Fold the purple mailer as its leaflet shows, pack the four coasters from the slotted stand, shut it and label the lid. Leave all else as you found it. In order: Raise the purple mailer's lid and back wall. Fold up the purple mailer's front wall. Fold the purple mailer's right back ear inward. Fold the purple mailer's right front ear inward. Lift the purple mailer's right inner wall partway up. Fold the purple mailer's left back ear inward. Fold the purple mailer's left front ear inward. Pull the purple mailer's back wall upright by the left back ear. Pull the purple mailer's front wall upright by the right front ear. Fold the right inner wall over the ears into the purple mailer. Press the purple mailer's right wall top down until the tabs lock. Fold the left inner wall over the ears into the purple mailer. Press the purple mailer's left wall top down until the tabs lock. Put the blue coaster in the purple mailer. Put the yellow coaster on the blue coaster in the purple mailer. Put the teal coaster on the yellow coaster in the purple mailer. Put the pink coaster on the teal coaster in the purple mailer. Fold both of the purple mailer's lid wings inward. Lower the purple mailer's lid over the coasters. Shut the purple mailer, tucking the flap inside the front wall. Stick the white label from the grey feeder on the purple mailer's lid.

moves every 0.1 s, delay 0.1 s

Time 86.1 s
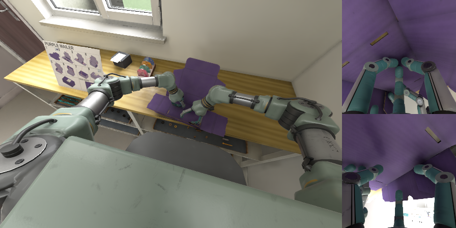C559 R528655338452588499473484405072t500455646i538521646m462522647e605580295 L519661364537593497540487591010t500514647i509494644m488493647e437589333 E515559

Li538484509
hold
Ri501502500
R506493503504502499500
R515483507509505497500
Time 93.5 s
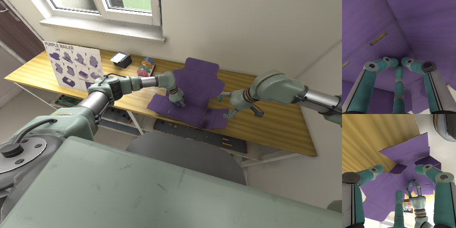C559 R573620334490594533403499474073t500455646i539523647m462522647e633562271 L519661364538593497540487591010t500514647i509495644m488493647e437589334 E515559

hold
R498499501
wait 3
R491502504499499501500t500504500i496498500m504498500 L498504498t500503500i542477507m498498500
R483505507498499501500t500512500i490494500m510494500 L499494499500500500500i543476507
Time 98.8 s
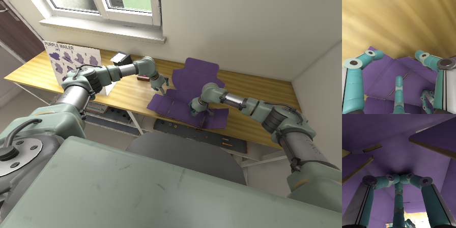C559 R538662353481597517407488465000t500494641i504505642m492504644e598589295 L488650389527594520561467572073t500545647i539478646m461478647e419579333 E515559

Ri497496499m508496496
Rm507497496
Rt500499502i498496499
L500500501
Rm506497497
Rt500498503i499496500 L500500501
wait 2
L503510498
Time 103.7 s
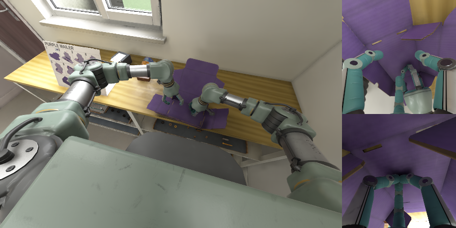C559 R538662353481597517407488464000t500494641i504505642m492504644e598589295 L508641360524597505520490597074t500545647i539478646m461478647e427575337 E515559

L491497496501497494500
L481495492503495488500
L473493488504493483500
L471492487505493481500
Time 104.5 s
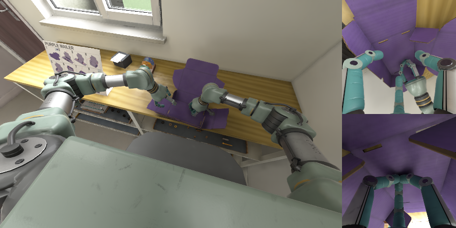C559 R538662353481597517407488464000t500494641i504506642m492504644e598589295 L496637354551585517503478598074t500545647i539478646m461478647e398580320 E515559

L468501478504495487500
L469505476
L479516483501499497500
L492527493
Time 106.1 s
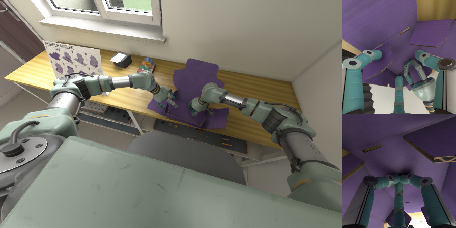C559 R538662353481597517407488465000t500494641i504506642m492504644e598589295 L506648357552585498529485594075t500545647i541477647m461478647e415582330 E515559

L526511482487512510500i497502500
L521513479485511510500
L516513476485510509500
L511514474486509508500i498500500
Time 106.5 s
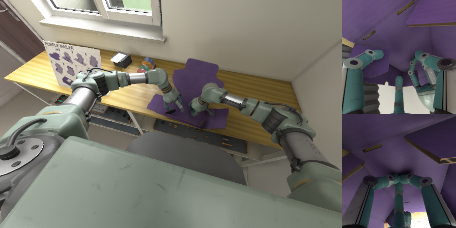C559 R538662353481597517407488464000t500494641i504506642m492504644e598589295 L514652350540589477543504590073t500545647i539479647m461478647e430583335 E515559

L506510481490506505500e522503503
L502505490i499499500e512500502
hold
Li500498500
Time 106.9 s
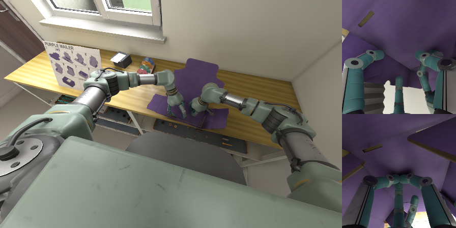C559 R538662353481597517407488464000t500494641i504506642m492504644e598589295 L516655343533588465549516586073t500545647i538479647m461478647e436583336 E515559

hold
Li500497500
Li501497500
L499498501501499500500
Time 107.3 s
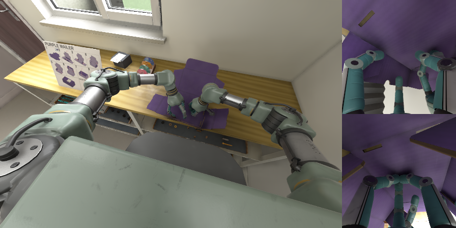C559 R538663353481597517407488464000t500494641i504506642m492504644e598589295 L516655343533588465549516586073t500545647i538479647m461478647e436583336 E515559

L496489509505497497500
L493479517509495495500
L490469523510494494500i501498500
L490463521508495495500
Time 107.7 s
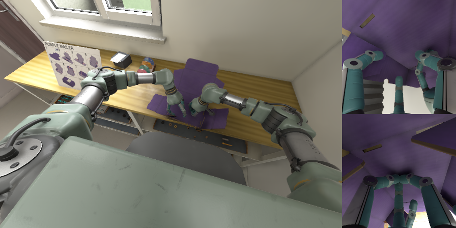C559 R538663353481597517407488464000t500494641i504506642m492504644e598589295 L515651347537589472546509588074t500545647i538477647m461478647e430580336 E515559

L490458519507496496500i501500500
L491458516506497497500i500501500
L493470510504498498500
hold
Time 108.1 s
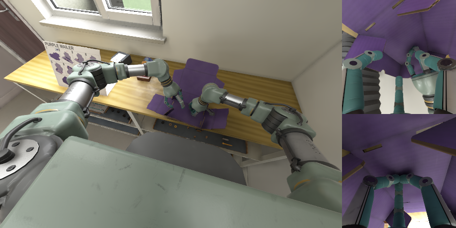C559 R538663353481597517407488464000t500494641i504506642m492504644e598589295 L512637354542589482542499591074t500545647i539477647m461478647e423573336 E515559

L499495501
hold
hold
hold
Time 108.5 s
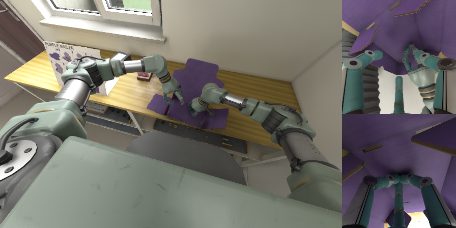C559 R538663353481597517407488464000t500494641i504506642m492504644e598589295 L512635355543589483541498591074t500545647i539477647m461478647e423573336 E515559

hold
hold
L498500504499493503500
L497500508497487506500
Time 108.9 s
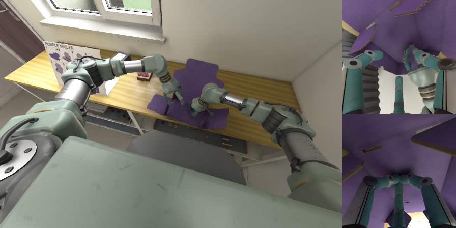C559 R538663353481597517407488464000t500494641i504506642m492504644e598589295 L511635355542589483540499592074t500545647i539477647m461478647e423572336 E515559

L496499511496482509500
L496499512496481509500
L496499512497481510500
L495499512497481510500
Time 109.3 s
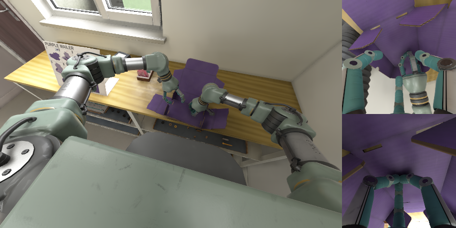C559 R538663353481597517407488464000t500494641i504506642m492504644e598589295 L510635359536592487519506598074t500545647i539477647m461478647e425569338 E515559

L495499512496481510500e514485507
L495499512496481509500
L496499511496481509500
L496499512497481510500
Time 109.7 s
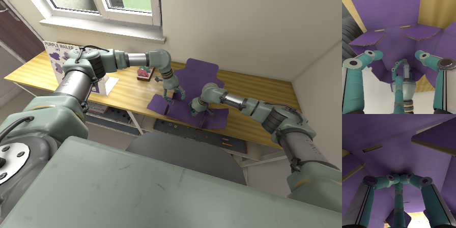C559 R538662353481597517407488464000t500494641i504506642m492504644e598589295 L508635363528596490495511599074t500545647i539477647m461478647e429564340 E515559

L496499511496481510500
L496498512496481510500
L495499512496481509500
L496499512497481509500
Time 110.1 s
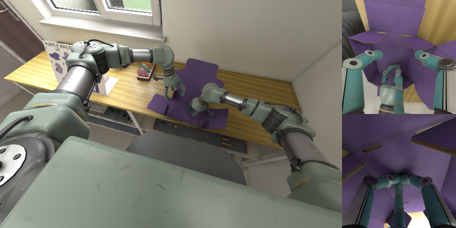C559 R538662353481597517407488464000t500494641i504506642m492504644e598589295 L507635367519598491471514595074t500545647i539477647m461478647e435560342 E515559

L495500512497481510500
L496499512496482510500
L495499512496481510500
L496499512496482509500
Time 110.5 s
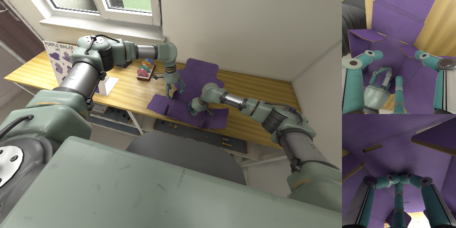C559 R538662353481597517407488464000t500494641i504506642m492504644e598589295 L505635371509599490449513585074t500545647i539477647m461478647e441557343 E515559

L497499508498487506500
L498499504
hold
hold
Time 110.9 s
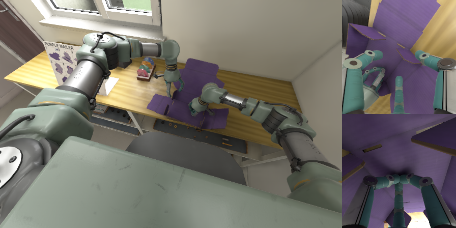C559 R538662353481597517407488464000t500494641i504506642m492504644e598589295 L504635373505599489439512578074t500545647i539477647m461478647e444556343 E515559

hold
hold
hold
L499500500
L499501500
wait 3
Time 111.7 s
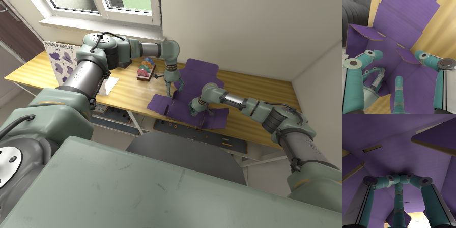C559 R538662353481597517407488464000t500494641i504506642m492504644e598589295 L504635373505599489439512578074t500545647i539477647m461478647e444556343 E515559

Lt500489500i511494500m509505500
Lt500487500i512493500m510505500
Li514492499m509505500
Li514492498m505503500
Li514492497
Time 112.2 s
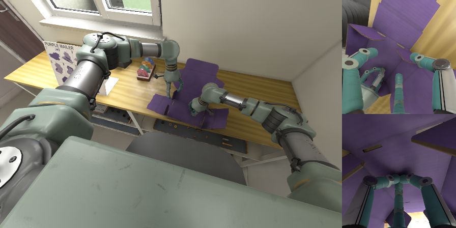C559 R538662353481597517407488464000t500494641i504506642m492504644e598589295 L504635373505599489439512578069t500533647i552469646m470483647e444556343 E515559

Lt500499500i514492497
Li514492496
Li514492495
Li514493494
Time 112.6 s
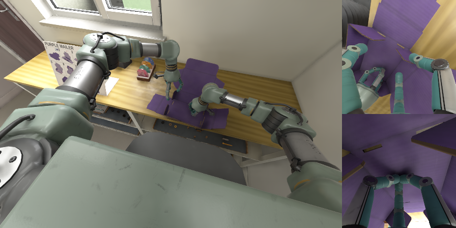C559 R538662353481597517407488464000t500494641i504506642m492504644e598589295 L504635373505599489439512578080t500532647i570459643m472484647e444556343 E515559

Li511494494
Li509495495
Li507496497
Li505497498
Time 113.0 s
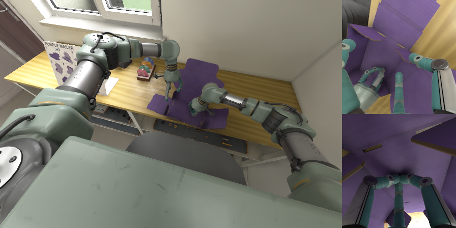C559 R538662353481597517407488464000t500494641i504506642m492504644e598589295 L504635373505599489439512578091t500532647i583452636m472484647e444556343 E515559

L499501500i505497498
L500507502i505497497
L502514504i505497496
L503519506i505497496
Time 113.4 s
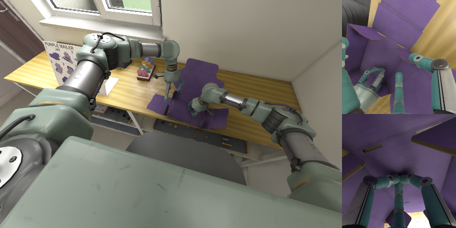C559 R538662353481597517407488464000t500494641i504506642m492504644e598589295 L504636374505599489439512578096t500532647i590448633m472484647e445558343 E515559

L503521507i505497496
L503521506
L503520506i503498497
L502514504
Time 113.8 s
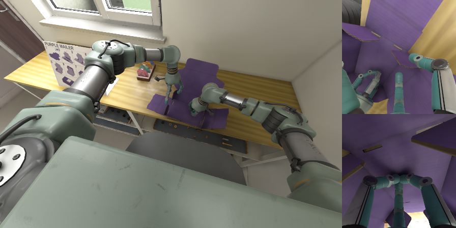C559 R538662353481597517407488464000t500494641i504506642m492504644e598589295 L505643376505599489439512578100t500532647i596445628m472484647e449563342 E515559

hold
hold
hold
Lt500490500m508505500
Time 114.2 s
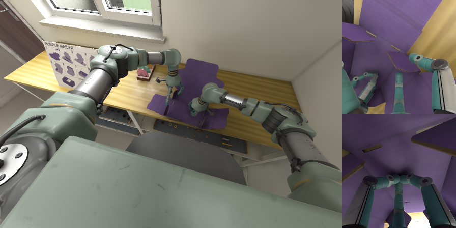C559 R538662353481597517407488464000t500494641i504506642m492504644e598589295 L506646377505599489439512578100t500532647i596444628m472484647e450565342 E515559

Lt500493503m506503502
Lt500492502m506503501
Lt500489500m507504501
Lt500486498m508505500
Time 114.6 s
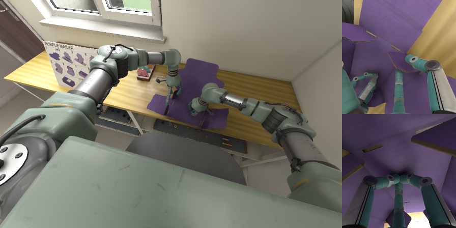C559 R538662353481597517407488464000t500494641i504506642m492504644e598589295 L506646377505599489439512578087t500521649i596444628m479488648e450565342 E515559

Lt500485497m509505499
Lt500489496m510506497
L499500500m510506496
Lt500497499m509505497
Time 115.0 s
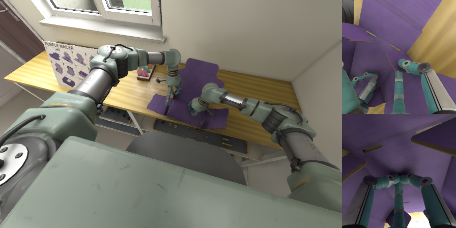C559 R538662353481597517407488464000t500494641i504506642m492504644e598589295 L506646377505599489439512578070t500506645i596444628m489494647e450565342 E515559

Lt500496499m510506496
Lt500495498m511507494
Lt500494497m512509492
hold
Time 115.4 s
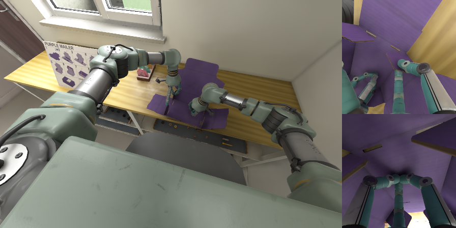C559 R538662353481597517407488464000t500494641i504506642m492504644e598589295 L506646377505599489439512578068t500506646i596444628m492494647e450565342 E515559

L499500499t500493496m511510492e504498501
L498500495m511511492
L496502490500499500500
L495503487500497500500
L494505486
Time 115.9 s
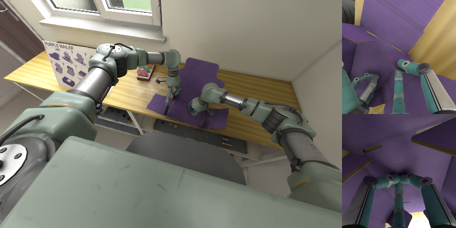C559 R538662353481597517407488464000t500494641i504506642m492504644e598589295 L505647375505599489438512578068t500506645i596444628m492495647e448564342 E515559

L495506486499497501500
L494507486499497501500
L495508486499497500500
L495508488500497500500
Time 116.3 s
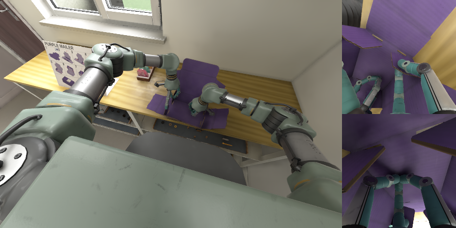C559 R538662353481597517407488464000t500494640i504506642m492504644e598589295 L504649370505599489435511575068t500506646i596444628m492495647e445564342 E515559

L497506492
L498503495
hold
L499500499499500500500
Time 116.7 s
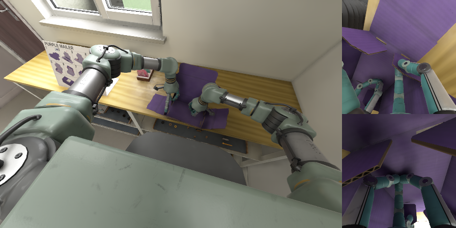C559 R538662353481597517407488464000t500494641i504506642m492504644e598589295 L503651368505599489434511574068t500506646i596444628m492495647e444565342 E515559

hold
hold
R495492492i500497500
R495471490t500492504i505500502m500501499
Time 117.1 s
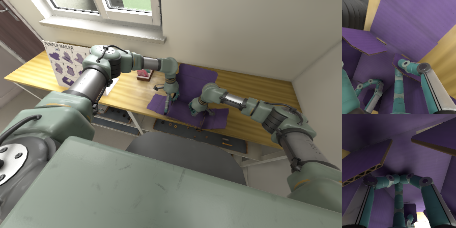C559 R538662353481597517407488464000t500494641i504505642m492504644e598589295 L503651368505599489434512574068t500506646i596444628m492495647e444565342 E515559

R495453489t500484505i514506504m490507502
R499443490501501500500t500480503i519510503m482511503
R502451486502506500500t500484502m483510503
R504462484503511500500i510505501
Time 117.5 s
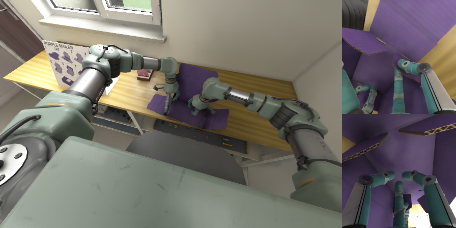C559 R537648348481597516407487465030t500475646i520512646m481511646e604579295 L503651367505599488434512574068t500506645i596444628m492494646e444564341 E515559

R507475482505516501500
R509485481506519501500
R511492479507521500500
R511494479507522500500
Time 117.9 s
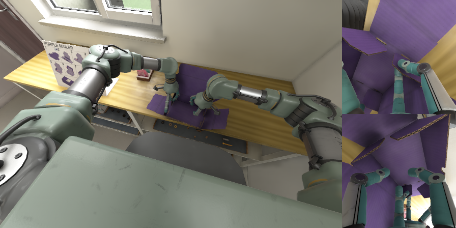C559 R539640343484595525402488483044t500470647i526515646m474515647e610576292 L503651367505599489434512574068t500506646i596444628m492495646e443564341 E515559

R511495478507522500500
R512495478507522500500
R511495479507521500500
R511494479507521500500
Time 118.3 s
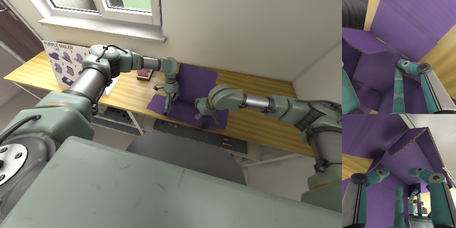C559 R544638336492593537401489508044t500470647i526515646m474515647e613576289 L503651367505599489434512574068t500506646i596444628m492495646e443564341 E515559

R511494479507522500500
R510494480507521500500
R507496486505515500500
hold
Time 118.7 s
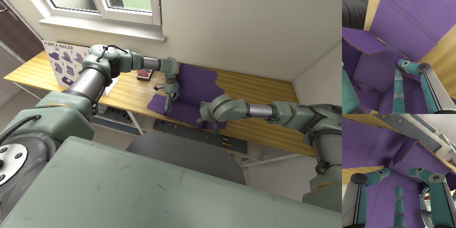C559 R548636329502589545406487531044t500470647i526515646m474515647e614577287 L503651367505599489434512574068t500506646i596444628m492495646e443564341 E515559

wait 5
R500498498
hold
hold
R500499498
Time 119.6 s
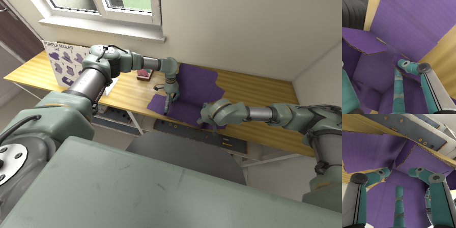C559 R549636328504589546407487534044t500470647i526515646m474515647e614577287 L503651367505599489434512574068t500506646i596444628m492495646e443564341 E515559

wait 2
R500510498501500500500
R499522498
R499532497501500499500
R499531498
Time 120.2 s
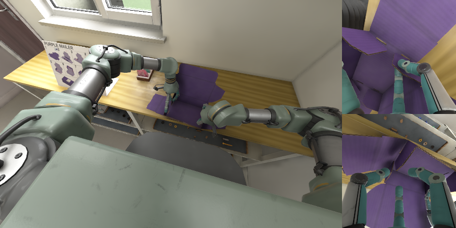C559 R549641328504588546407486534044t500470647i526515646m474515647e614582286 L503651367505599489434512574068t500506646i596444628m492495646e443564341 E515559

R499521498
R500510498501500500500
hold
R500499499
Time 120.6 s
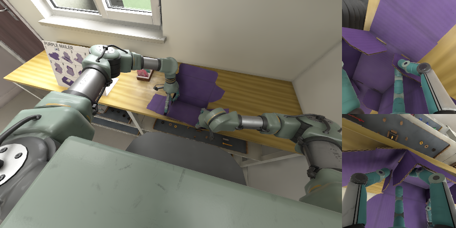C559 R549648328505588547407487534044t500470647i526515646m474515647e613586284 L503651367505599489434512574068t500506646i596444628m492495646e443564341 E515559

hold
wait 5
Rt500507503i494497502m506496502
hold
Rt500509501i494497501m506496501
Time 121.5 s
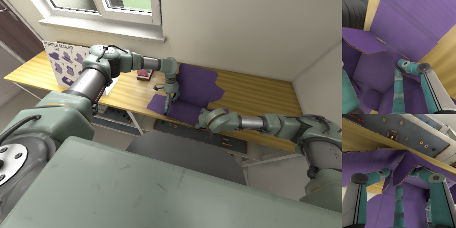C559 R549648328505588547407487534039t500473649i524514648m476514648e613586284 L503651367505599489434512574068t500506646i596444628m492495646e443564341 E515559

Rt500513498i493496500m507496500
Rt500514497i493496500m508496499
Rt500513497i492496499m508495499
Ri491495498m509495498
